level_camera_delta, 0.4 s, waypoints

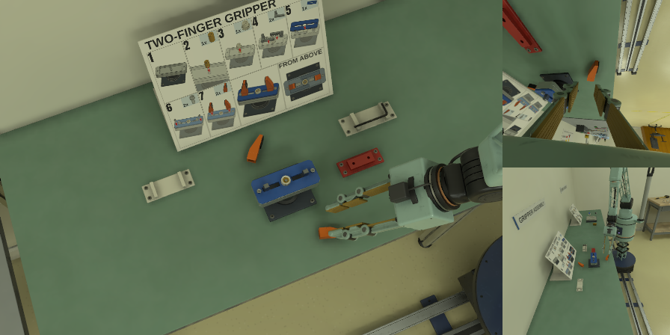R 185 1164 345, -67 74 -3, 6 2 -100, 44. Base. Camera 1244, -1 93 37, 100 1 0

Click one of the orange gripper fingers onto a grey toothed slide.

R504513490497498505500 B500500500
